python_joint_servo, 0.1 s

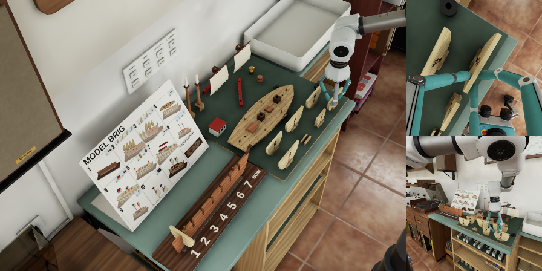R joints 77 100 -100 101 -100 70 23, 301 -582 888, -4 -12 -99, -95 31 0, 16, tips 0 -15 199, 13 7 199, -12 6 200. Torso joints 436. Base. Camera 291 669 2112, 26 -59 -76, -94 -34 -6
arm.servo_j([1.340, 1.738, -1.737, 1.769, -1.743, 1.214, 0.405])
arm.gripper.move(0.016)
arm.move_thumb(0.000, -0.015, 0.199)
arm.move_index(0.013, 0.007, 0.199)
arm.move_middle(-0.012, 0.006, 0.200)
torso.move(0.436)
base.move(0.000, 0.000, 0.000)

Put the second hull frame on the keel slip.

arm.gripper.move(0.008)
arm.move_thumb(0.000, -0.011, 0.199)
arm.move_index(0.009, 0.005, 0.199)
arm.move_middle(-0.007, 0.004, 0.200)
